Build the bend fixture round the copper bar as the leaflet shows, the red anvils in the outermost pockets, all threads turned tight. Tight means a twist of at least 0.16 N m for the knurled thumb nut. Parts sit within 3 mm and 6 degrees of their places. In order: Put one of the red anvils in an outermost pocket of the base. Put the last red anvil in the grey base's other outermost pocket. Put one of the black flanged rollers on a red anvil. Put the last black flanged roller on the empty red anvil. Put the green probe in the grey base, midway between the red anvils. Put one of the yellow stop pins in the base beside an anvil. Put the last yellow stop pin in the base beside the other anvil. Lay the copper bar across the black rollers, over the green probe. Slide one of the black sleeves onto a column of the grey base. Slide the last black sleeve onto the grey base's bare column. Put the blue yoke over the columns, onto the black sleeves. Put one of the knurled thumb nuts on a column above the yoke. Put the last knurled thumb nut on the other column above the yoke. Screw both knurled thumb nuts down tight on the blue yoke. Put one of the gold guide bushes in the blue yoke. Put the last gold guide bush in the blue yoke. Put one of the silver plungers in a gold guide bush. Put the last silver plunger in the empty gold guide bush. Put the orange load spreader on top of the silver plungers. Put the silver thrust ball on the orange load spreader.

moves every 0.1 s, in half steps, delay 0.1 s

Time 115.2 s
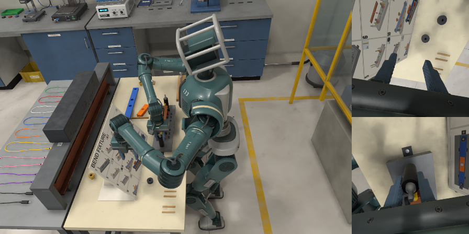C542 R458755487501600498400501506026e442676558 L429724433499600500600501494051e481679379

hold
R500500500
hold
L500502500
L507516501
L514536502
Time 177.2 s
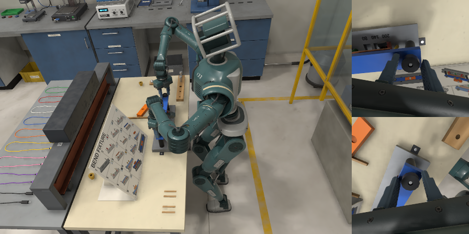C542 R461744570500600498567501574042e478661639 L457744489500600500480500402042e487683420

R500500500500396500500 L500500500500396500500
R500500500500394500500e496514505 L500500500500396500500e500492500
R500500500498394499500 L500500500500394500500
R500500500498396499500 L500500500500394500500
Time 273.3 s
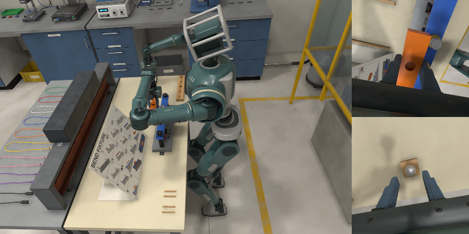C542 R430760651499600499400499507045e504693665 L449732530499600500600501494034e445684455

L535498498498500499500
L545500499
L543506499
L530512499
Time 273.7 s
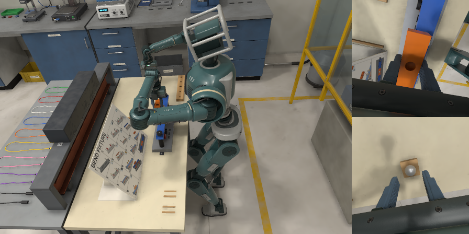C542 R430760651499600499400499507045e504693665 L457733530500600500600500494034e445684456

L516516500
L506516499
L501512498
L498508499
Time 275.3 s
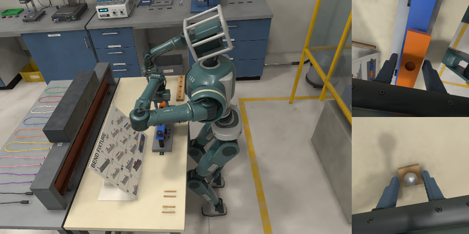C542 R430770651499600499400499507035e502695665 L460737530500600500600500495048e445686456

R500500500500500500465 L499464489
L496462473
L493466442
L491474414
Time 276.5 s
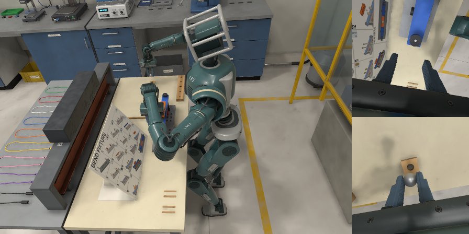C542 R430751651498600499400498507023e505691666 L454722478500600500600500494048e480687410

R504402477e501472498 L494504432500502500500
R510412454 L495512459
R516436430 L497510482
R520460410
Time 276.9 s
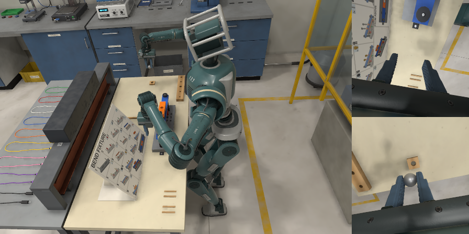C542 R432732641498600499400498507023e504686665 L453724468500600500600500494048e490689405

R524480400
R523490397
R525496396e471488488
R525496398e464484483
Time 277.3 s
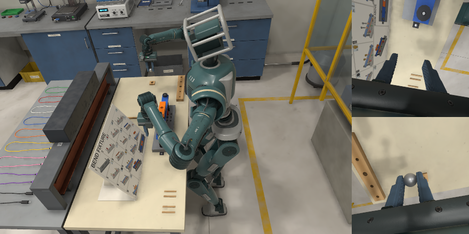C542 R438729619499600499400499507023e499684663 L453724468500600500600500494048e490689405

R525494398e458480478
R523494397
R523494397
R525494398
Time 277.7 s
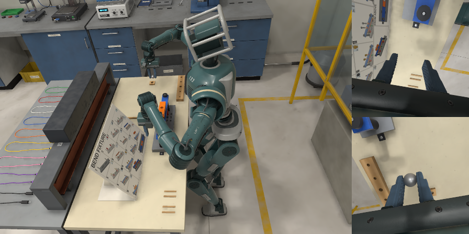C542 R443728596499600499400499507023e488680657 L453724468500600500600500494048e489689405

R525494398
R523494397e438472446
R523494397e437470435
R523494397e438472427
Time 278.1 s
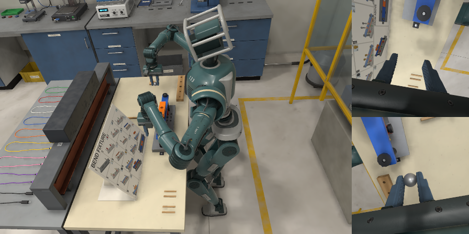C542 R449726573499600499400500507023e474675645 L453724468500600500600500494048e489689405

R523494397
R523494397499498502500
R523494397
R523496397
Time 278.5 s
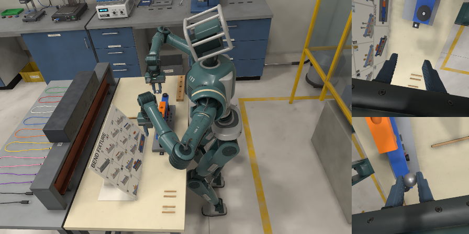C542 R454725550499600498400499506023e462670626 L453724468500600500600500494048e490689405

R522498399e467480402
R521502406
R517510433
R509516461
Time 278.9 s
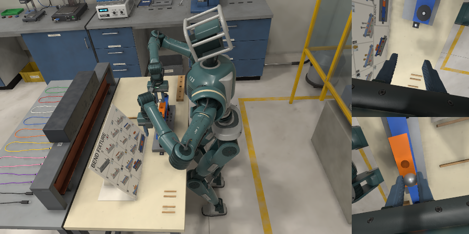C542 R459726530500600498400500506023e456667607 L453724468500600500600500494048e489689405

R502512486
R500504497
hold
hold
R500506503
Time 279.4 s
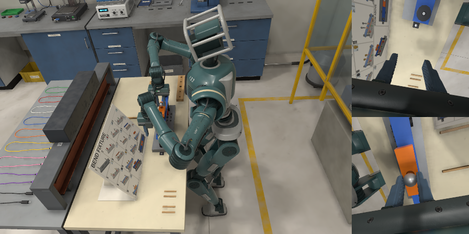C542 R460728528500600498400500506023e455668605 L453724468500600500600500494048e490689405

R500510503
R502512501
R502514501
R500512500
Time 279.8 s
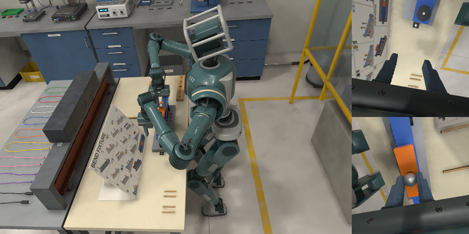C542 R460730529500600498400500506023e455669605 L453724468500600500600500494048e490689405

R500508500
R500504500501500498500
R500502500
hold
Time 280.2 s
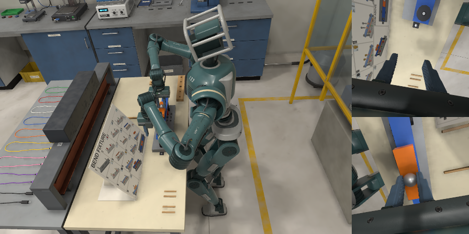C542 R460731529500600498400500506023e454670604 L453724468500600500600500494048e490689405

hold
R500500500500500500516
hold
hold
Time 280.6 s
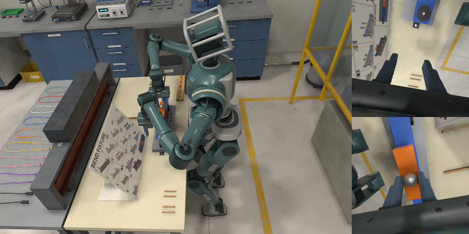C542 R460732529500600498400500506038e454670604 L453724468500600500600500494048e490689405

hold
R500494500
R500482500
R500470503
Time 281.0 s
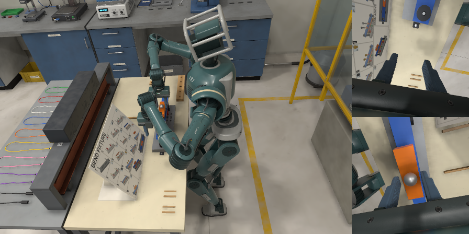C542 R460730529500600498400501506039e455669605 L453724468500600500600500494048e490689405

R502464510
R506464531500500500531
R511470556
R514476577
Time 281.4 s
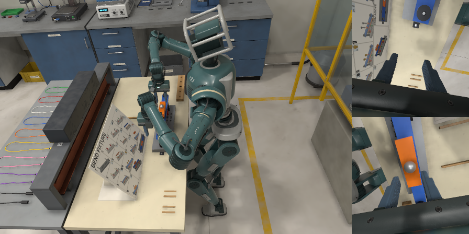C542 R461722535500600498400500506049e457666612 L453724468500600500600500494048e490689405

R518478588
R519482589
R518484591e549502588
R517488589e554506585
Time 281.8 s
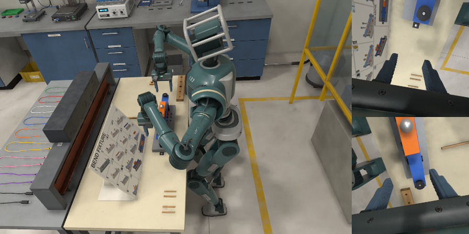C542 R465718555500600498400500506070e466666632 L453724468500600500600500494048e490689405

R516492587e557514579
R515500567
R509508542
R503510521
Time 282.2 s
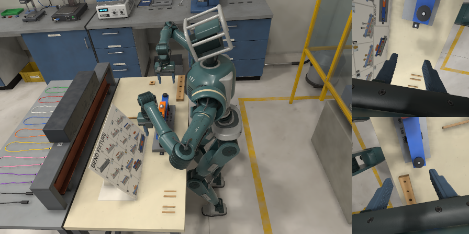C542 R468718570499600498400500506070e477670645 L453724468500600500600500494048e490689405

R501506508
hold
hold
hold
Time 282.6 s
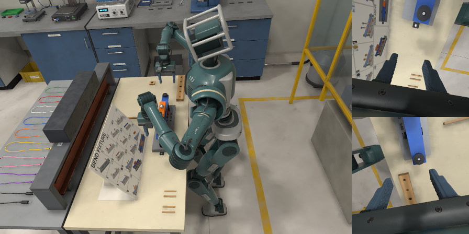C542 R468719571500600498400500506070e477671646 L453724468500600500600500494048e490689405

hold
hold
hold
hold
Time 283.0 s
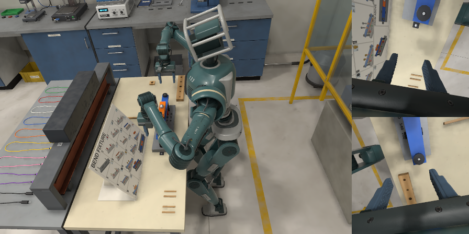C542 R468719571500600499400500506070e477671646 L453724468500600500600500494048e490689405

hold
hold
hold
hold
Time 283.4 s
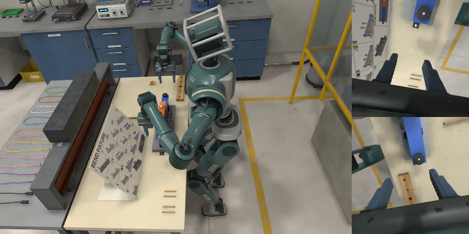C542 R468719571500600499400500506070e477671646 L453724468500600500600500494048e490689405

done
